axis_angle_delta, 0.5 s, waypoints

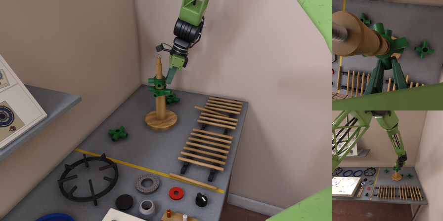R 906 50 200, 15 31 -94, 91 -42 0, 21. Base. Camera 24 465 688, 76 -35 -54, -43 -90 -3

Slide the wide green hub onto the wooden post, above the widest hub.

position: 0.0 0.0 -0.3; gripper: 3.6
base: 0.0 0.0 0.0
